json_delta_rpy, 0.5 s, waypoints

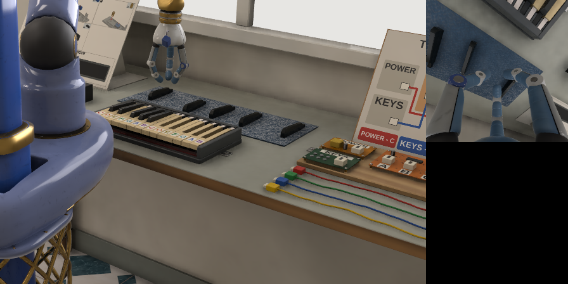R 588 -38 87, -3 0 -100, 22 98 -1, 27, tips 0 -22 147, 19 10 146, -19 11 147. Base. Camera -1140 -750 611, 89 29 -35, 33 -94 5

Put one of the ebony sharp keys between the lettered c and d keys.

{"arm": {"position": {"x": 67.1, "y": 58.0, "z": -23.1}, "rotation": {"roll": 0.1, "pitch": -0.6, "yaw": 0.1}, "thumb": {"thumb_x": 0.0, "thumb_y": 0.8, "thumb_z": -0.1}, "index": {"index_x": -0.6, "index_y": 0.5, "index_z": 0.2}, "middle": {"middle_x": 0.3, "middle_y": -0.1, "middle_z": -0.1}}, "base": {"forward": 0.2, "left": -0.4, "turn_left": 0.0}}
